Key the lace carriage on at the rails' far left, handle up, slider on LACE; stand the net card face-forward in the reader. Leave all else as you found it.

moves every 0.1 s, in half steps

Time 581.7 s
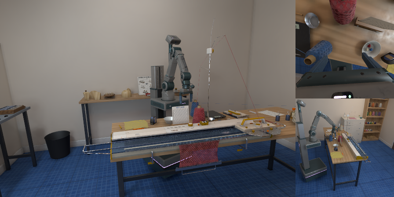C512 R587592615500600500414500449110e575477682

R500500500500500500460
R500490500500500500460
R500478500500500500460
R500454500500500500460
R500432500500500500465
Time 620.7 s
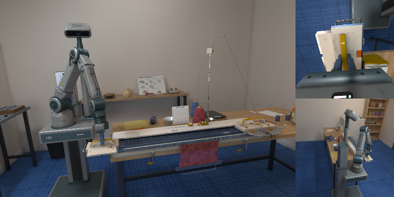C512 R433614476500600501481499598016e397486518

R494506499
R489500496
R486496496
R488490497
R494482499
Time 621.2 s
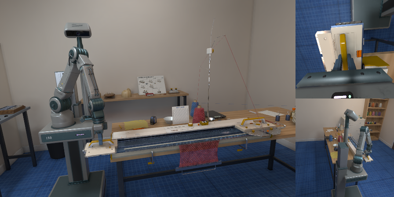C512 R431614476500600501481499598016e396486517

R497482498
hold
hold
R497494501500500500514
R499498502
hold
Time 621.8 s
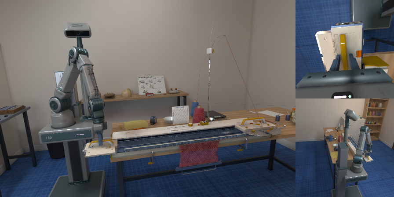C512 R431614476501600500481500598029e396485517

R500498500
R500488500
R503478499
R518470492
R537470485
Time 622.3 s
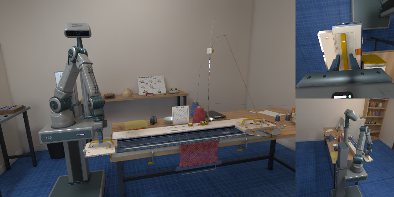C512 R431611476501600501481500598030e395484518

R560480473
R575496467499500502470
R575514472
R560526484
R535534492
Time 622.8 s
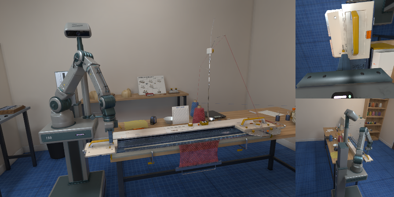C512 R448609469499600500481500598000e405492516

R515536497
R498530499
R485520498
R475510495
R471502494
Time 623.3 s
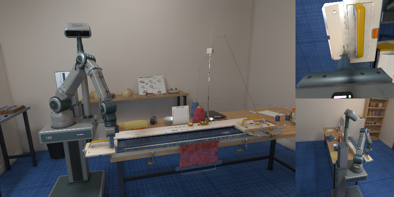C512 R448617468500600500481500598000e407495514

R473498495
R474498496
R480500498
R488500497
R489500498
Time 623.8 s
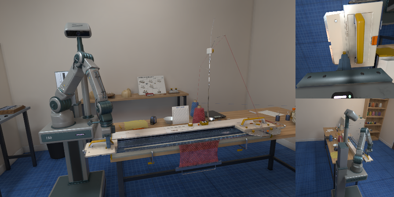C512 R444617468501600500481500598000e405493513

hold
R489500498
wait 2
R491492499
R496482500
R503464502
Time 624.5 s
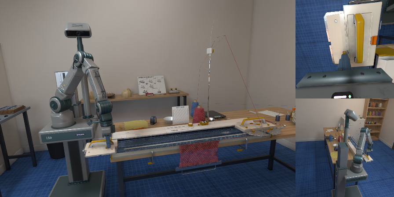C512 R444616468501600500481500598000e404492513

R515450506499496502540
R532442524496480502540
R544440540494462506540
R553444559489440510500
R563450574485422510500
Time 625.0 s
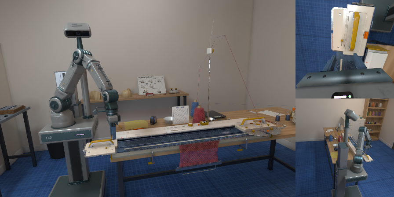C512 R452601475498600496457503590055e401488522

R568456586484408511500
R570456590482404510500
R570458590481402512500
R572458591481402512500
R575462593481402509500
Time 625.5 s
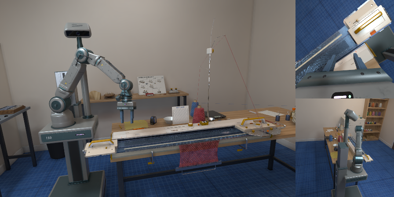C512 R470590498499597477404505526055e400485535

R579470595482404503500
R586484599480408495500
R589498601479412488500
R596510605481412482500
R599516607482414475500
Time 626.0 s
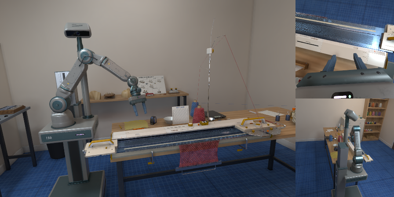C512 R492587524527591470417507445055e401487543

R600520610483414474500
R598520613484414472500
R597520615484414472500
R594518613485416475500
R584516602485424478500
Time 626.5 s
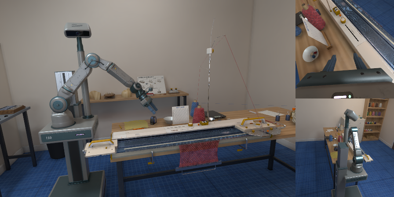C512 R517592554563578493480507402055e410494548

R569514584489434480500
R548510561493452484500
R531506534494472490500
R514502515499488495500
hold
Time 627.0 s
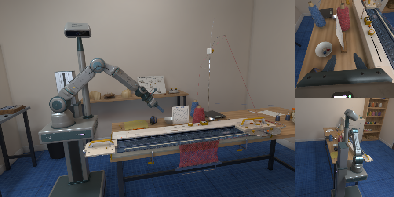C512 R529594568570570513518499402055e418501544

hold
hold
hold
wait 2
R501500498
hold
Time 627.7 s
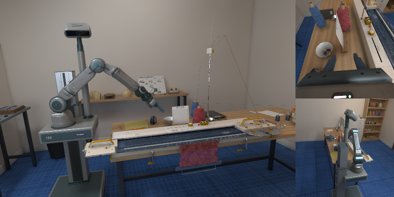C512 R529594568570570513518500402055e418501544

hold
hold
R508506502
R520514505
R540530512
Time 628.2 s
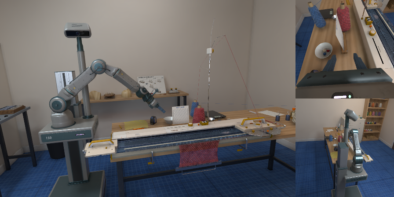C512 R531596568570570513518500402055e420503544

R555540516
R566546518500498500500
R567542516
R560536512
R550526513
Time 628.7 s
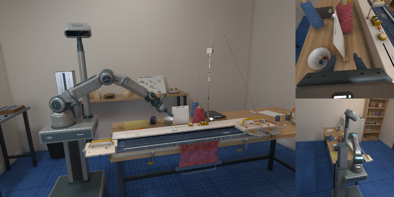C512 R548607573570570514519500402055e432522541

R542520508
R534514506
R524510503
R515504502
hold
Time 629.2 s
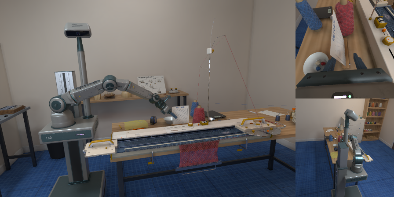C512 R554610574570570514519500402055e437533540

hold
R500500500
R500500500500500500460
R500500500500500500460
R500500500500500500460
R498500499500500500481
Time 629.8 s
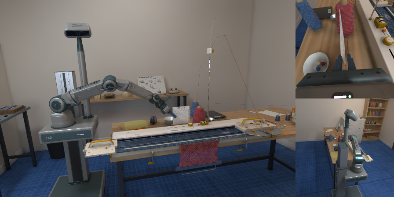C512 R555610574570570514519500402010e437533540

hold
hold
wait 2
R500494500
R500486500
R500470500
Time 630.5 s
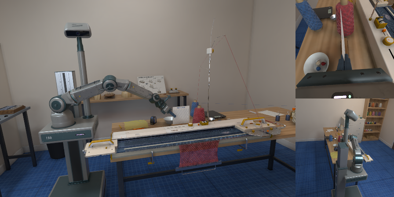C512 R554610574570570514519500402000e436533540

R500458500
R500440500
R500426500
R498410496
R495406488
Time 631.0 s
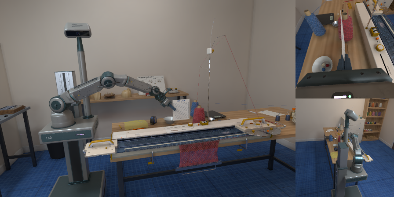C512 R554593574570570514519500402000e434526538

R488420470499500497500
R480444447
R471472418500500496500
R464492400
R459504392502500497500
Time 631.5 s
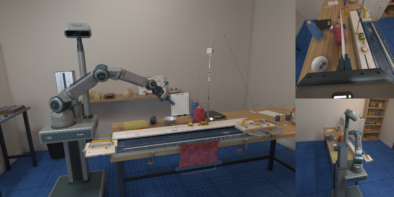C512 R549581558572568513519499402000e426513526

R460504391502500497500e463470420
R462506392500500496500e463478420
R462506394500500496500
R467512414
R474518434501500498500
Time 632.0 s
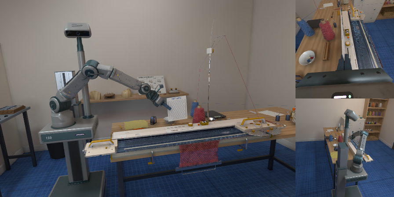C512 R539582531574565514519500402000e417507507

R486526461
R494532483
R499526495
R500518500
hold
